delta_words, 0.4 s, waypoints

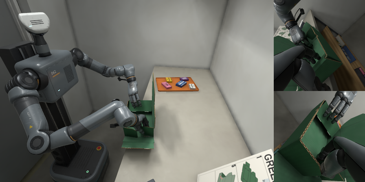R 16 605 548, 38 92 -8, 24 -1 97, 0, tips 15 37 123, 24 51 124, 6 50 122, -13 48 120. L -21 569 780, 33 95 0, 2 0 100, 77, tips 17 -6 124, 28 -99 125, 6 -99 124, -18 -105 121. Base. Camera 1483, -1 53 85, 100 3 0

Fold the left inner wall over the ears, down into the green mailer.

R down 15 near 1 tipleft 1t506534483i498480490m500493497r500497499 L right 18 up 3 near 5 tipaway 1 cw 17 tipright 1 close 3t500505499i499510500m500505500r501512500 B500500500
